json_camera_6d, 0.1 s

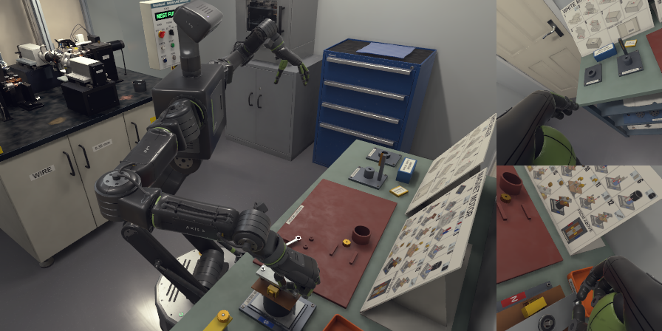R 112 284 794, 0 84 53, 100 1 -1, 0, tips 17 35 106, 19 55 108, 7 44 64, -10 41 57, -21 40 52. L 172 -338 1412, 1 85 53, -99 -7 13, 96, tips 15 12 123, 21 -106 124, 4 -106 125, -13 -107 122, -28 -104 102. Base. Camera 775, -1 -85 -53
{"right": {"position": [0.112, 0.284, 0.794], "rotation": [0.015, -0.535, 0.845, 1.000, 0.009, -0.012], "gripper": 0.000, "thumb": [0.017, 0.035, 0.106], "index": [0.019, 0.055, 0.108], "middle": [0.007, 0.044, 0.064], "ring": [-0.010, 0.041, 0.057], "little": [-0.021, 0.040, 0.052]}, "left": {"position": [0.172, -0.338, 1.412], "rotation": [-0.149, 0.529, -0.835, -0.989, -0.072, 0.132], "gripper": 0.096, "thumb": [0.015, 0.012, 0.123], "index": [0.021, -0.106, 0.124], "middle": [0.004, -0.106, 0.125], "ring": [-0.013, -0.107, 0.122], "little": [-0.028, -0.104, 0.102]}, "base": [0.000, 0.000, 0.000]}

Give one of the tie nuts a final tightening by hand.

{"right": {"position": [0.110, 0.285, 0.795], "rotation": [0.356, -0.498, 0.791, 0.934, 0.188, -0.303], "gripper": 0.000, "thumb": [0.019, 0.041, 0.104], "index": [0.020, 0.048, 0.104], "middle": [0.007, 0.045, 0.063], "ring": [-0.010, 0.041, 0.057], "little": [-0.021, 0.041, 0.051]}, "left": {"position": [0.172, -0.338, 1.412], "rotation": [-0.149, 0.529, -0.836, -0.989, -0.071, 0.131], "gripper": 0.096, "thumb": [0.015, 0.012, 0.123], "index": [0.021, -0.106, 0.124], "middle": [0.004, -0.106, 0.125], "ring": [-0.013, -0.107, 0.122], "little": [-0.028, -0.104, 0.102]}, "base": [0.000, 0.000, 0.000]}
